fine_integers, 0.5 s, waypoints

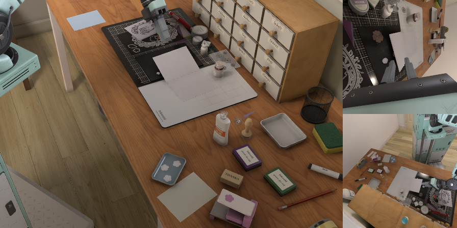R 758 -331 848, -30 -64 -71, -30 -64 71, 26. Camera -295 -1049 1767, 58 38 -72, 55 -83 1
75835,-33148,84806,23093,-5126,-2146,2593

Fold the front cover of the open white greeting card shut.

75002,-35551,80213,23026,-5333,-2221,2293
